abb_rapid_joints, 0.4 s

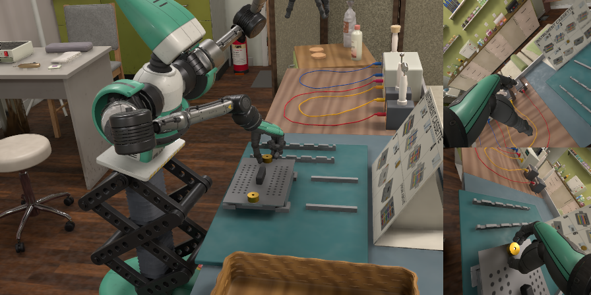R joints 129 55 -109 129 88 -47 21, 444 -53 69, 1 -2 -100, 57 82 0, 37, tips 16 21 124, 23 72 125, 6 72 125, -10 40 65, -22 40 57. L joints 140 55 -67 91 89 -111 35, 480 280 410, 0 0 -100, -100 0 0, 96, tips 15 12 123, 21 -106 124, 4 -106 125, -13 -107 122, -28 -104 102. Torso joints 147. Base. Camera 893 -1366 765, -37 82 -43, 92 38 -8
T_ROB_R: MoveAbsJ [129.3,54.7,-109.3,128.8,87.9,-47.5,21.1], vmax, fine, tool0;
T_ROB_R: g_MoveTo 36.5;
T_ROB_R: Set_thumb [15.5,20.6,124.1];
T_ROB_R: Set_index [23.4,72.0,124.9];
T_ROB_R: Set_middle [6.3,72.1,124.8];
T_ROB_R: Set_ring [-9.6,40.5,64.6];
T_ROB_R: Set_little [-21.6,39.9,56.9];
T_ROB_L: MoveAbsJ [139.6,55.4,-67.4,90.5,88.9,-110.8,34.8], vmax, fine, tool0;
T_ROB_L: g_MoveTo 96.0;
T_ROB_L: Set_thumb [15.1,12.0,123.1];
T_ROB_L: Set_index [21.1,-105.7,124.2];
T_ROB_L: Set_middle [4.0,-106.2,125.3];
T_ROB_L: Set_ring [-12.5,-106.9,121.5];
T_ROB_L: Set_little [-28.1,-104.4,102.2];
Set_torso [147.3];
Set_base [0.0,0.0,0.0];

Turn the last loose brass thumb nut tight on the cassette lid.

T_ROB_R: MoveAbsJ [110.4,49.6,-90.8,110.9,119.2,-63.9,-45.3], vmax, fine, tool0;
T_ROB_R: g_MoveTo 36.0;
T_ROB_R: Set_thumb [15.7,20.7,124.1];
T_ROB_R: Set_index [23.4,72.1,124.9];
T_ROB_R: Set_middle [6.2,71.4,124.7];
T_ROB_R: Set_ring [-9.6,40.5,66.2];
T_ROB_R: Set_little [-21.6,39.9,58.9];
T_ROB_L: MoveAbsJ [139.8,55.2,-67.4,90.3,88.9,-111.0,34.7], vmax, fine, tool0;
Set_torso [146.0];
Set_base [-0.1,-0.1,0.0];
